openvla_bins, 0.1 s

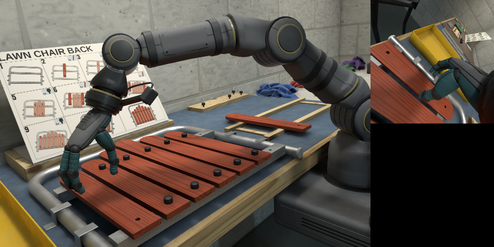R -153 92 513, 14 93 33, -71 33 -62, 54, tips 13 6 104, 21 73 105, 5 73 105. Base. Camera 289, -10 -96 -27

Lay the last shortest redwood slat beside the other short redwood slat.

128 127 128 128 128 128 172 128 128 128 128 128 128 128 128 128 128 128 128
